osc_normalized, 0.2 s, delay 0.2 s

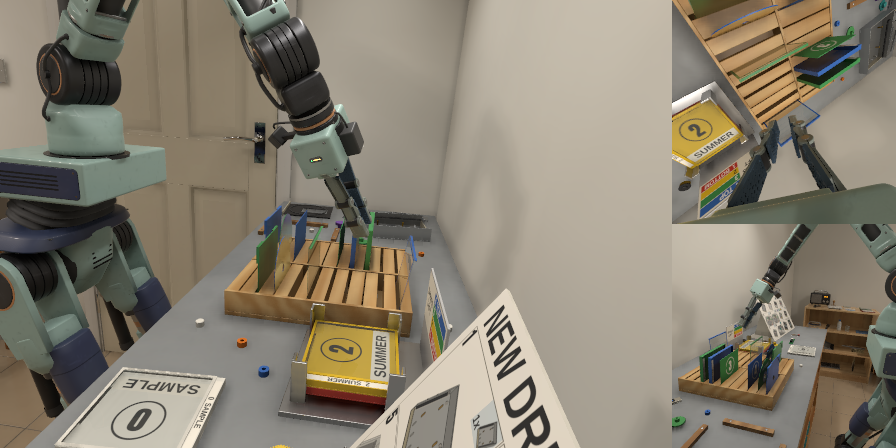R 591 -105 991, 37 39 -84, 7 90 44, 20. Base. Camera 628 -742 1178, -11 95 -29, 99 14 7

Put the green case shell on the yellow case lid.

[0.013, 0.250, -0.007, -0.166, -0.011, 0.447, 0.71, 0.000, 0.000, 0.000]
